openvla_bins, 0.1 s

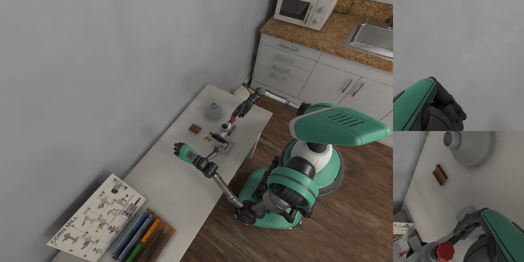R 257 -100 1270, -55 72 -43, -34 28 90, 46, tips 15 16 125, 23 77 126, 6 76 126, -10 41 63, -21 39 57. L -95 74 1042, -56 -22 80, 59 57 57, 0, tips 21 -44 80, 17 -48 124, 6 -44 75, -10 -40 66, -22 -39 59. Base. Camera 1257, -9 -51 -86

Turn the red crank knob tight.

128 128 128 128 128 128 119 128 128 128 128 128 128 128 128 128 128 128 130 128 128 129 128 128 128 128 128 128 0 128 128 128 128 128 128 128 128 128 128 128 128 128 128 128 128 128 128
